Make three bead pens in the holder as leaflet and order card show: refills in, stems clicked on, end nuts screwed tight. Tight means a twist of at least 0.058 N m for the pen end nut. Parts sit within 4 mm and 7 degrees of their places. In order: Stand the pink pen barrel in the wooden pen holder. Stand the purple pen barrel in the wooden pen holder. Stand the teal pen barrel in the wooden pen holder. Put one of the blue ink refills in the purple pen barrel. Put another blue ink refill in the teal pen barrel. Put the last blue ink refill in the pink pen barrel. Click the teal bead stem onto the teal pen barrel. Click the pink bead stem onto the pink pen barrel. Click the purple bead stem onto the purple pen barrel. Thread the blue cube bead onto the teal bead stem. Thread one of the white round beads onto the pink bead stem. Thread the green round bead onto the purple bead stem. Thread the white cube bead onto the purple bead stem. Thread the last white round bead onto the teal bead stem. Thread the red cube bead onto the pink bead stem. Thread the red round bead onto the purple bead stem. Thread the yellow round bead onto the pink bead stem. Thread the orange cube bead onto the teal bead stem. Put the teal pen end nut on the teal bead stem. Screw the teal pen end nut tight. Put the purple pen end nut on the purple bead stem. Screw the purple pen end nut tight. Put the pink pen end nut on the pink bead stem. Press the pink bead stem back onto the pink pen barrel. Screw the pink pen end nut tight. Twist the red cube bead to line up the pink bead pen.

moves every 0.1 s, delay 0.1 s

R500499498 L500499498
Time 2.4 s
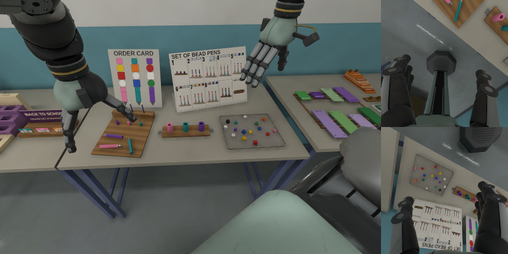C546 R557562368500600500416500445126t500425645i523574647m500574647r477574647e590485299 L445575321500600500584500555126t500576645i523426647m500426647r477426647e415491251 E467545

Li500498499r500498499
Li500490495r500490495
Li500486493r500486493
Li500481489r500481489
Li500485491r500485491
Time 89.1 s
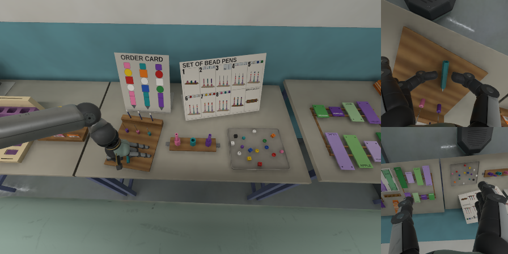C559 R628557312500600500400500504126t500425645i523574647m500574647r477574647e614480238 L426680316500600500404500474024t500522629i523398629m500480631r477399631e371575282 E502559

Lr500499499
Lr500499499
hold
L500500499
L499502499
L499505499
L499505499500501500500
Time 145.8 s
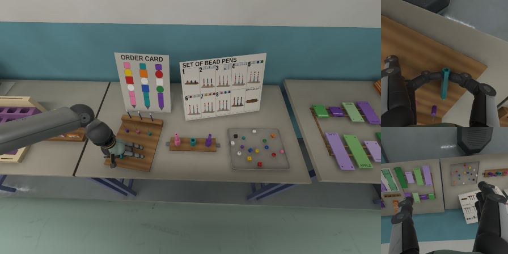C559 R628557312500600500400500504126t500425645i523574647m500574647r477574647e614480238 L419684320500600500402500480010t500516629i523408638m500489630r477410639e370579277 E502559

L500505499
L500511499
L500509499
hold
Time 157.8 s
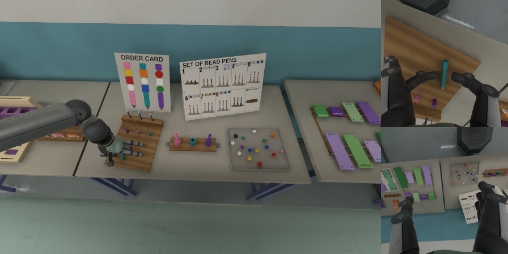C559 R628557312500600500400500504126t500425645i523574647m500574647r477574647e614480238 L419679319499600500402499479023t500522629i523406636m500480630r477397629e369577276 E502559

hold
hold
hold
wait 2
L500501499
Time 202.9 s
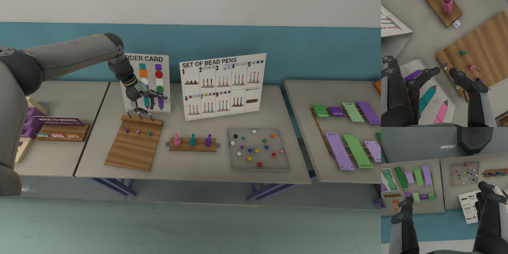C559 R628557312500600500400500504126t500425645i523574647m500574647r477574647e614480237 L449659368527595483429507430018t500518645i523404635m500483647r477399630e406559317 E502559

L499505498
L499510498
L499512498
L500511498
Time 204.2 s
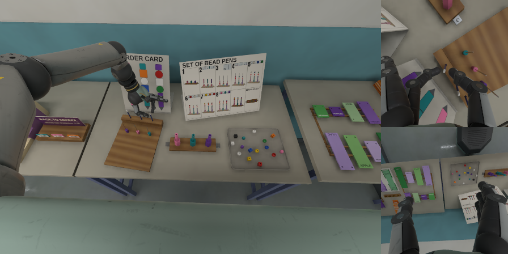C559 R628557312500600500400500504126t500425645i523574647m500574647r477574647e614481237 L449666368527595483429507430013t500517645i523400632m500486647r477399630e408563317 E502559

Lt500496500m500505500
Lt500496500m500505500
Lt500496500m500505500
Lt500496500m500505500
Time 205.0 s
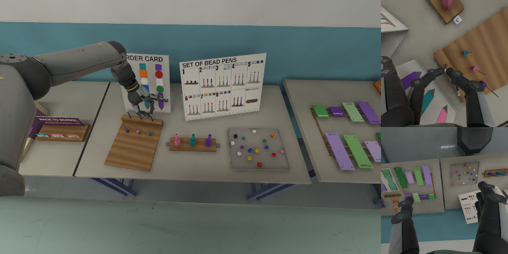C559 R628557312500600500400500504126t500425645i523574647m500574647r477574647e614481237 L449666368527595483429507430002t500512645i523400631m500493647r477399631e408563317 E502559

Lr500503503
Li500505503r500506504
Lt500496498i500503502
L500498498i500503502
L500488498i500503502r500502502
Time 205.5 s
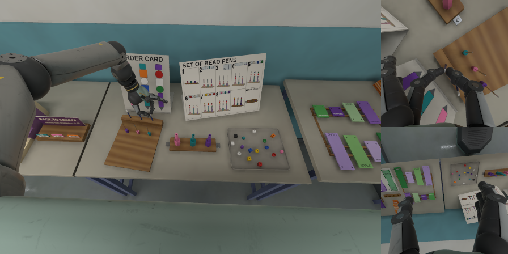C559 R628557312500600500400500504126t500425645i523574647m500574647r477574647e614481237 L449665368527595483429507430001t500511645i523406636m500492647r477408637e408563317 E502559

L501477498
L509469492501498500500
L521467485501496500500e485484495
L534472479501494500500i500501501r500499499
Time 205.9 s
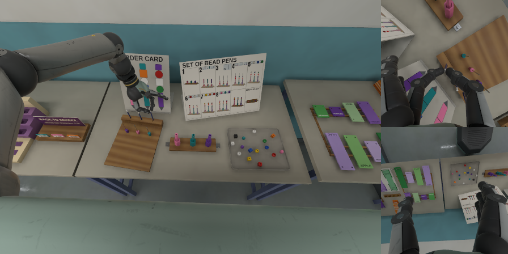C559 R628557312500600500400500504126t500425645i523574647m500574647r477574647e614480237 L452655366527595484431508428001t500511645i523408637m500492647r477408638e404559316 E502559

L545479476501493500500
L549485476501493500500
L552485477501493500500m500507497r500501500
L552486478500493500500e518500509
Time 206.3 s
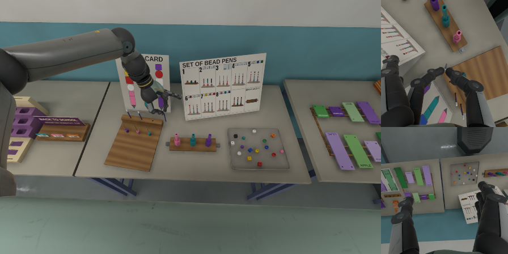C559 R628557312500600500400500504126t500425645i523574647m500574647r477574647e614480237 L472646357528596490439509422001t500511645i523409638m500492647r477408637e401556315 E502559

L551487478500494500500e522497510
L550487477500496499500
L551487477500497499500
L547489477500498500500
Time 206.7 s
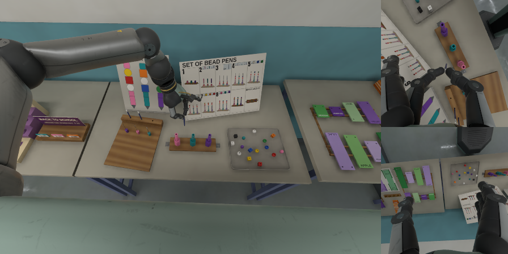C559 R628557312500600500400500504126t500425645i523574647m500574647r477574647e614480237 L494640348529595492445510417001t500511645i523409638m500492647r477409638e409556319 E502559

L544490478500498500500
L537492480
L530494483500499499500
L520500487500499499500
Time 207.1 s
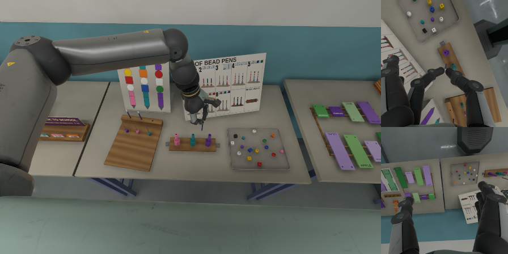C559 R628557312500600500400500504126t500425645i523574647m500574647r477574647e613480237 L511637341529596493447510416001t500511645i523409638m500492647r477409638e422556322 E502559

L512504492500499500500
L505504496500499500500
L501501498e504498501
hold
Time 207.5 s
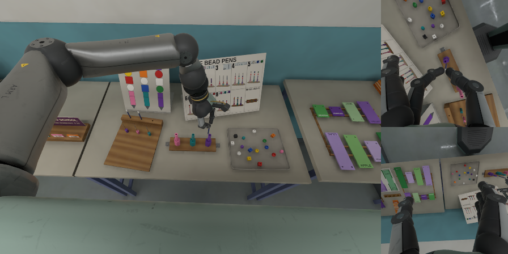C559 R628557312500600500400500504126t500425645i523574647m500574647r477574647e613480237 L518638337529595493449510415001t500511645i523409638m500492647r477409638e427558323 E502559

hold
hold
hold
L498499499
hold
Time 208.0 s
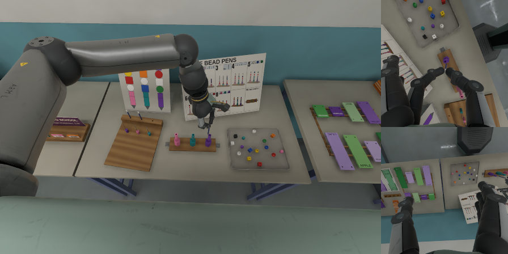C559 R628557312500600500400500504126t500425645i523574647m500574647r477574647e614480237 L518638337529595493449510415001t500511645i523409638m500492647r477409638e427557323 E502559

L498499499
hold
hold
L499499499
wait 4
L502502500
L505505501499500501500
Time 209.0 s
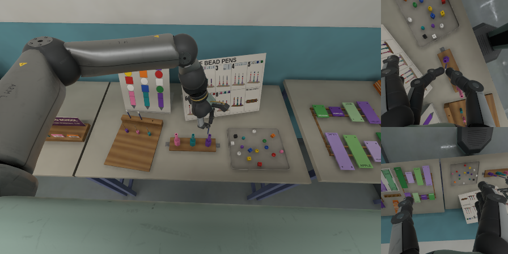C559 R628557312500600500400500504126t500425645i523574647m500574647r477574647e614480237 L518638337529595493449510415001t500511645i523409638m500492647r477409638e427557323 E502559

L506505501
L504504500
L501504500
L499505500
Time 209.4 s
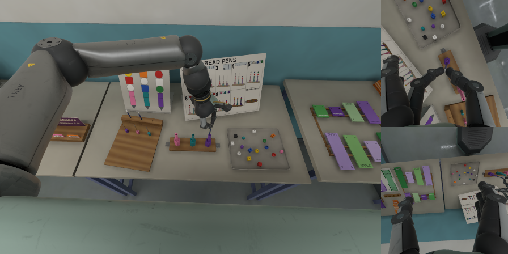C559 R628557312500600500400500504126t500425645i523574647m500574647r477574647e614480237 L520640338528596492449508415001t500511645i523409638m500492647r477409638e430558324 E502559

L498506499
L498508499
L499511499
L499514499
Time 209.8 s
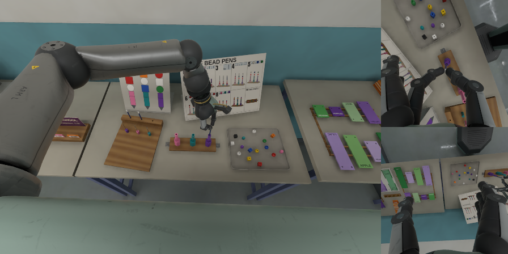C559 R628557312500600500400500504126t500425645i523574647m500574647r477574647e614480237 L520643338528596492449509415001t500511645i523409638m500492647r477409638e431560324 E502559

L499516498
L499516498
L498515499
L498514499501500499500
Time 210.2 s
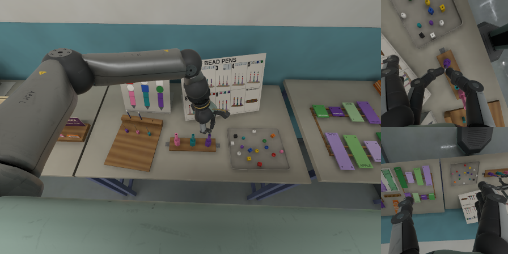C559 R628557312500600500400500504126t500425645i523574647m500574647r477574647e614480237 L520650338528596492449508415001t500511645i523409638m500492647r477409638e431564323 E502559

L499512498
L499510498
L499509499
L499508499
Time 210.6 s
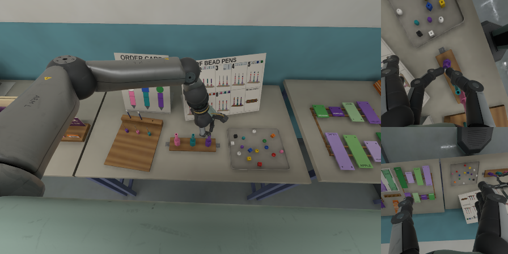C559 R628557312500600500400500504126t500425645i523574647m500574647r477574647e614480237 L520656338529595493449509415001t500511645i523409638m500492647r477409638e431568322 E502559

L499506499
L499504499
hold
hold
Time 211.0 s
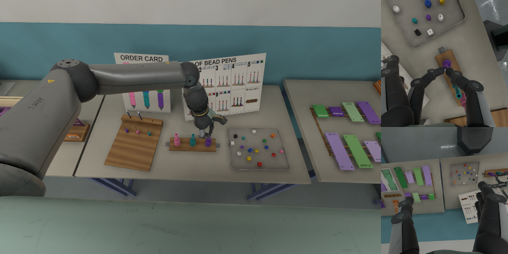C559 R628557312500600500400500504126t500425645i523574647m500574647r477574647e614480237 L520659338529595493449509415001t500511645i523409638m500492647r477409638e432569322 E502559

hold
Lt500498500m500503499
Lt500499500m500501500
Lt500501500m500499500
hold
Lt500501499m500499499
Lt500502500m500499500
Lt500505500i500499499m500495500r500499500
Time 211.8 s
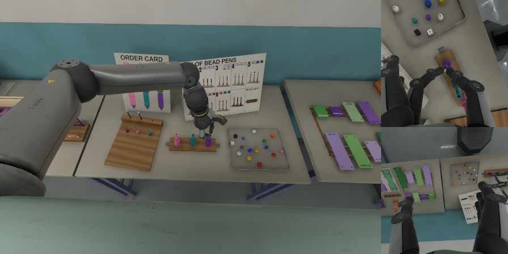C559 R628557312500600500400500504126t500425645i523574647m500574647r477574647e614480237 L520660338529595493449509415004t500513645i523409638m500491647r477409638e432570322 E502559

Lt500507500i500494496m500492500r500494496
Lt500505500i500491494r500492494
Li500492494r500492494
Li500495496r500494495
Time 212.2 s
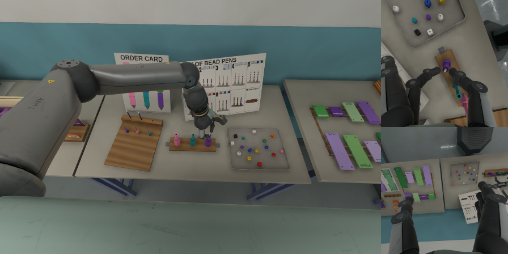C559 R628557312500600500400500504126t500425645i523574647m500574647r477574647e614480237 L520660338529595493449509415017t500518645i523402633m500484647r477403634e432570322 E502559

Li500496497r500496497
L499496499e500495501
L499489499
L491485501500497500500
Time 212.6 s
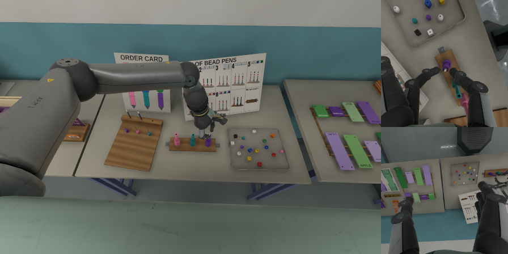C559 R628557312500600500400500504126t500425645i523574647m500574647r477574647e614480237 L520659338529595493449509415019t500519645i523399630m500483647r477397629e432569322 E502559

L478484504500492500500
L463488509499487500500
L451492514498484499500
L445497516498483499500e454497487
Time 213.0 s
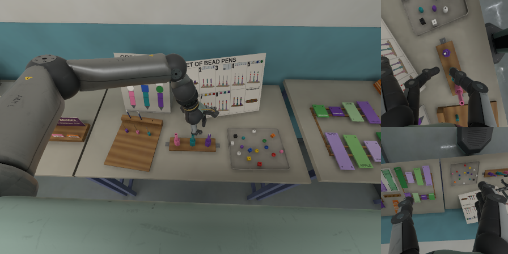C559 R628557312499600500400499504126t500425645i523574647m500574647r477574647e613480237 L508653341530595497462509408019t500519645i523398629m500483647r477398629e422566321 E502559

L443499518498483499500e455496484
L443500519499483500500e460497483
L444500520499483500500e464498482
L443501521499485500500e466496481
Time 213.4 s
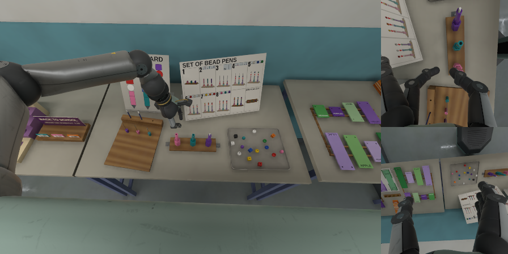C559 R628557312500600500400500504126t500425645i523574647m500574647r477574647e614480237 L484653349530595503487507401019t500519645i523398629m500483647r477398629e403565314 E502559

L443501522500486499500
L444501523500487499500
L444501523500489500500
L448501521501491500500
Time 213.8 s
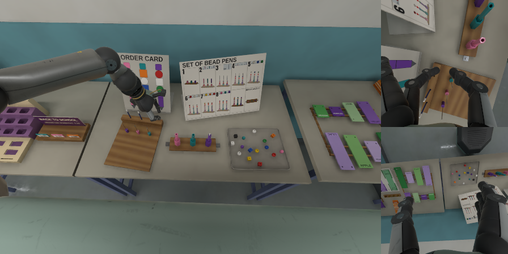C559 R628557312500600500400500504126t500425645i523574647m500574647r477574647e614480237 L459653360530595508508506400019t500519645i523398629m500483647r477398629e389564305 E502559

L453501519501492500500
L460502516501492500500e491495493
L467503513501493500500
L474505510501495500500
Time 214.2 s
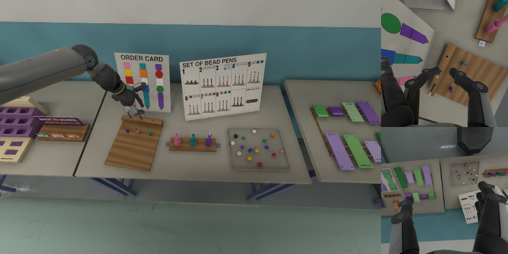C559 R628557312500600500400500504126t500425645i523574647m500574647r477574647e614480237 L442654367529595512518507402019t500519645i523398629m500483647r477398629e382562300 E502559

L485510505501496500500
L493510502501497500500
L497505500
hold
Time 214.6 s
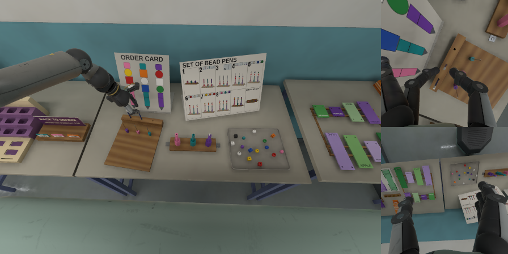C559 R628557312500600500400500504126t500425645i523574647m500574647r477574647e614480237 L434658370528595515525508403019t500519645i523398629m500483647r477398629e381564298 E502559

hold
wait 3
L501499499
hold
hold
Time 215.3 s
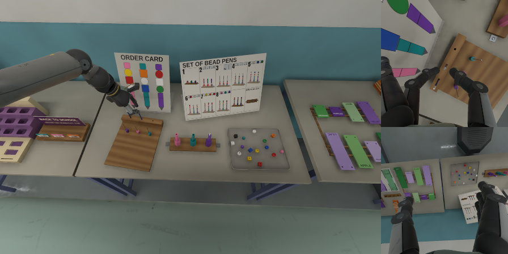C559 R628557312500600500400500504126t500425645i523574647m500574647r477574647e614480237 L434659370528595515525508403019t500519645i523398629m500483647r477398629e381564298 E502559

hold
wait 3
L500504499
L499510499
L499513499
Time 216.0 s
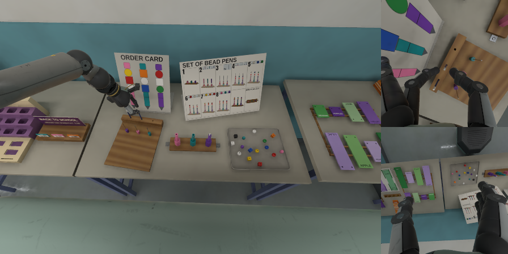C559 R628557312500600500400500504126t500425645i523574647m500574647r477574647e614480237 L434660370528595515525508403019t500519645i523398629m500483647r477398629e381564299 E502559

L499512499500499500500
L500509498
L500506499
hold
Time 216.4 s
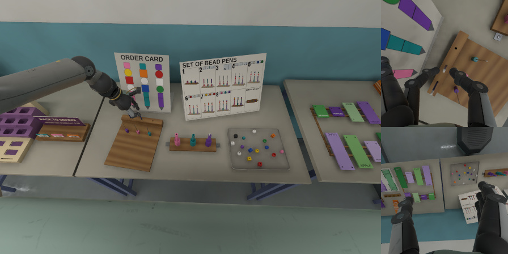C559 R628557312500600500400500504126t500425645i523574647m500574647r477574647e614480237 L434665370528595515526508404019t500519645i523398629m500483647r477398629e382567299 E502559

L500501499
hold
hold
Lt500498500m500503500
Lt500495500m500506500
